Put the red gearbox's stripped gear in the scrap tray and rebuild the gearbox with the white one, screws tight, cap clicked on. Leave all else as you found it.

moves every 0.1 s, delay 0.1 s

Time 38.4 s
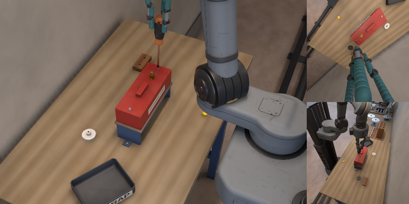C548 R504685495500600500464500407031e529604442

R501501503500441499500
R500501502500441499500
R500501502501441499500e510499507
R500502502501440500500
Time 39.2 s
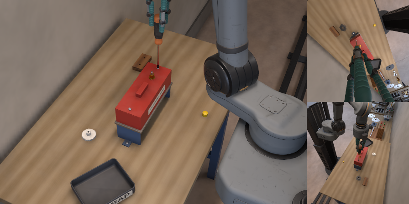C548 R503685496500600500599500484031e535603447

R499501500500440500500
R499502500500441500500
R499502499500441500500
R499502499500441499500
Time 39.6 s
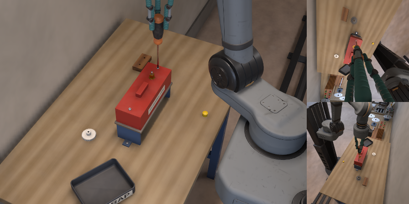C548 R503685496500600500575500567031e538603450

R499502499500441499500
R500502499500440499500
R500502498500440499500
R501502498500441499500
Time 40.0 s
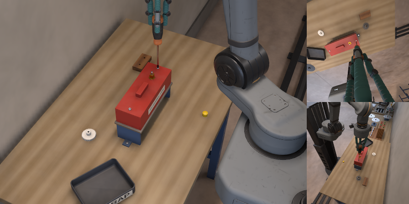C548 R502685496500600500495500600031e541603452

R501502499500441499500
R501502499500441499500
R501501499500445499500
R501500499500465500500
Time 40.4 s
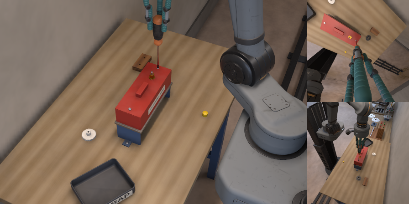C548 R502685495500600500419500559031e544603454

R501498500500492500500
R500498500500523500500
R499499501500547500500
R498500501500556500500
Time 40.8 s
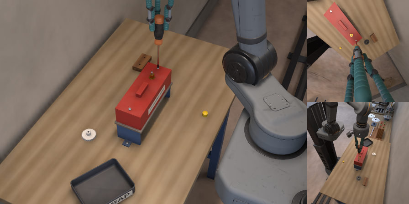C548 R503684495500600500417500555031e544603453

R499500502500558500500
R500499502500559500500
R500499502500558500500
R500500501500558500500
